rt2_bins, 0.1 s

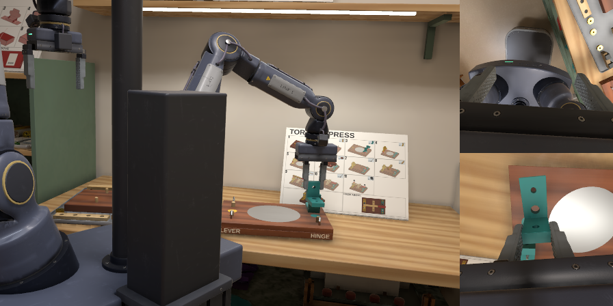R -79 -623 139, -1 0 -100, 72 69 0, 35. L 304 -54 404, 0 0 -100, 0 -100 0, 110. Base. Camera -648 466 436, 62 -76 -17, -77 -64 4

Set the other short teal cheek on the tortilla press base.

0 126 127 122 127 128 124 197 128 128 128 128 128 128 0 128 128 128
